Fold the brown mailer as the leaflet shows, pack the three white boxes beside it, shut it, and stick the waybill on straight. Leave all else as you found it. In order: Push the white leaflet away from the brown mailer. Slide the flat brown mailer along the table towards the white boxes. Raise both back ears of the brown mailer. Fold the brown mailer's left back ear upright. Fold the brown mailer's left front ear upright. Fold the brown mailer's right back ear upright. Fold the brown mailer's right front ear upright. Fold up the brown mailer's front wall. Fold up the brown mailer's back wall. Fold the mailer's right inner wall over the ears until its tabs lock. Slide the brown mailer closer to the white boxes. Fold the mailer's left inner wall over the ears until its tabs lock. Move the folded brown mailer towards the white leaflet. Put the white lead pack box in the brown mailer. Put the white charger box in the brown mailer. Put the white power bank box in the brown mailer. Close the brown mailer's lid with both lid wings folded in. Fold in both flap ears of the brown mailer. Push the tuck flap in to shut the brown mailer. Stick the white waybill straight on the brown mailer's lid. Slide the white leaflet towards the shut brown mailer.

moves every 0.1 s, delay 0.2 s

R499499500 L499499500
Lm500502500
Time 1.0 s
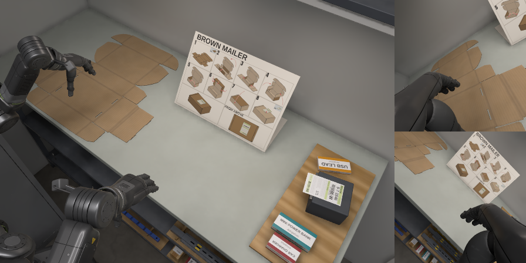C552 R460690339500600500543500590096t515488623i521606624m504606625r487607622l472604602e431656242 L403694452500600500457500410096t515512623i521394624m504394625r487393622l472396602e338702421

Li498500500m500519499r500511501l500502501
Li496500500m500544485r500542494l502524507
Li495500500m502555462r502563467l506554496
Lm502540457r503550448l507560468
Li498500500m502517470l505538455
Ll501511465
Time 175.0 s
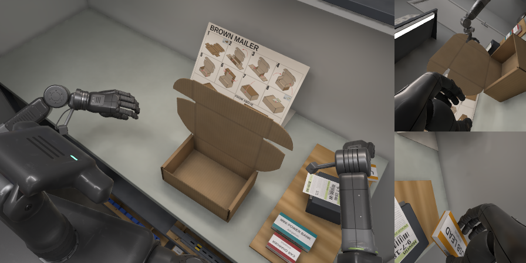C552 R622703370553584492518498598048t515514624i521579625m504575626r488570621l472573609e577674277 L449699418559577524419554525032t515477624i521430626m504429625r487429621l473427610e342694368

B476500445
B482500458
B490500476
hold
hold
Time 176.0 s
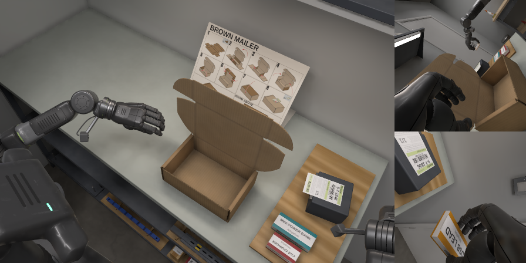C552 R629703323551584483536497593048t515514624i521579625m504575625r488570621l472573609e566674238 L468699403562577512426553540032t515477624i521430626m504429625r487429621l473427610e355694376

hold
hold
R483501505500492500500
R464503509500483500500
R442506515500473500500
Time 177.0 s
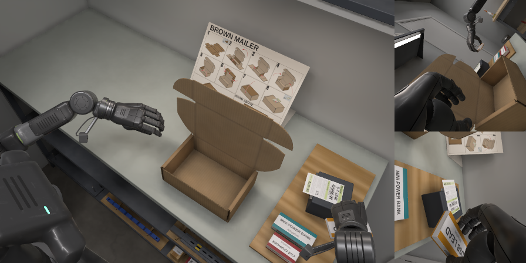C552 R599707332554584509488497599048t515514624i521579625m504575625r488570621l472573609e564669229 L468699403562577512426554540032t515477624i521430626m504429625r487429621l473427610e355694376

R427506535500473501500
R430504539500477501500
R432502544500481501500
R434500546500485500500
R434499548500487500500e496530563
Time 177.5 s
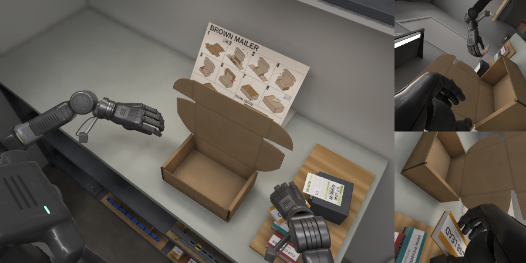C552 R563710348544584532445497583048t515514624i521579625m504575625r488570621l472573609e565677236 L468699403562577512426553540032t515477624i521430626m504429625r487429621l473427610e355694376

R435499549500488500500
R435499550500488501500
R435499549501488501500
R437500547501489500500
R440504545501489500500
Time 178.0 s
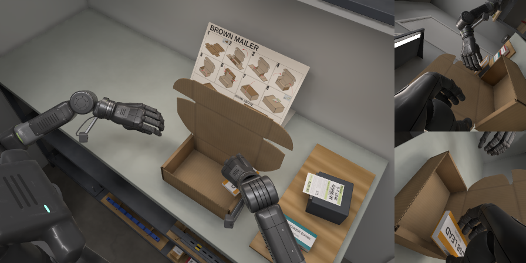C552 R531710372536585540428498570048t515514624i521579625m504575625r488570621l472573609e562691266 L468699403562577512426553540032t515477624i521430626m504429625r487429621l473427610e355694376

R451515537500491500500
R462527528501493500500
R477542516501496500500
R488551507
R496550502
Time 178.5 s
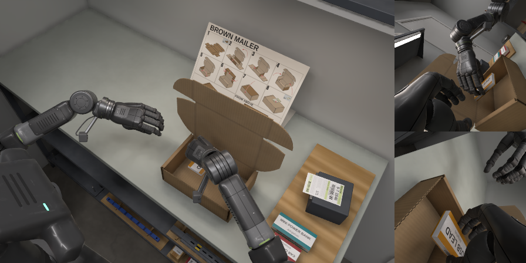C552 R506718391530584545418498558048t515514624i521579625m504575626r488570621l472573609e550698291 L468699403562577512426554540032t515477624i521430626m504429625r487429621l473427610e355694376

R498542500
R499530499
R500521499
R500511499
hold
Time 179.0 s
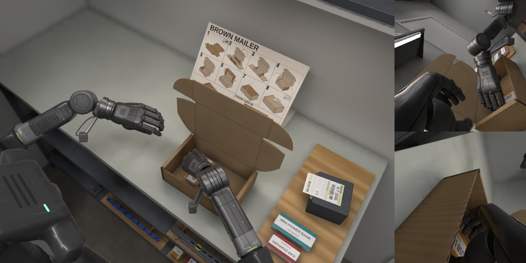C552 R504738392529584546418497557048t515514624i521579625m504575625r488570621l472573609e544707289 L468699403562577512426554540032t515477624i521430626m504429625r487429621l473427610e355694376

R501500498
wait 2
Rt500506500i500497500m500496499
Rt500499500i500499500m500499500
Ri500501500m500501500r500501500l500501500
Rt500499500i500502500m500502500r500502500l500502500
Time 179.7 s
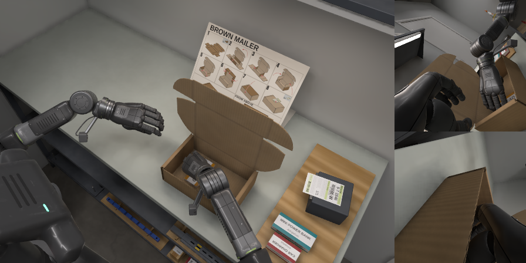C552 R504740393529584546418497557048t515513624i521579625m504575625r488570621l472573609e544708288 L468699403562577512426554540032t515477624i521430626m504429625r487429621l473427610e355694376

Rt500498500i500502500m500503500r500503500l500503500
Rt500497500i500503500m500504500r500504500l500504500
Rt500493500i500508500m500514500r500513500l500513500
Rm501516500r500515500l501513500
Ri500504500m500509500r500512500
Rt500499500m500501500l501502500
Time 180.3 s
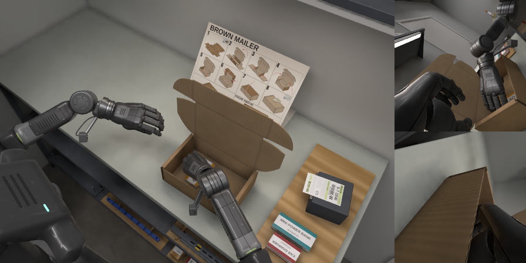C552 R504740392529584546418497557063t515507624i521586626m504585625r488580622l472583609e544708288 L468699403562577512426554540032t515477624i521430626m504429625r487429621l473427610e355694376

R500483499
R500455499l500501500
R504436495500501500500
R511436488499503501500l500502499
R522452475498507503500
